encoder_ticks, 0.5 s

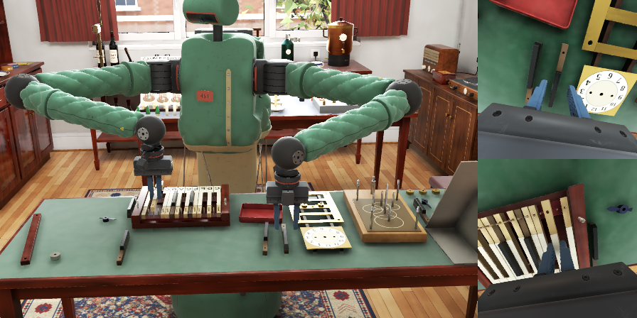R joints 95 43 -101 118 89 -82 -113, 666 -118 871, 0 0 -100, 14 -99 0, 11. L joints 92 51 -100 101 -91 81 -125, 795 284 852, 0 0 -100, -8 100 0, 40. Torso joints 575. Base. Camera 2026 288 1490, -93 -10 -34, -10 99 -1
3126,2538,901,3390,3064,1120,760,11,3097,2629,915,3200,1016,2973,621,40,575,0,0,2048

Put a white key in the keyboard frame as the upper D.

3126,2535,885,3388,3056,1134,761,0,3098,2629,916,3200,1017,2974,621,40,574,0,0,2048
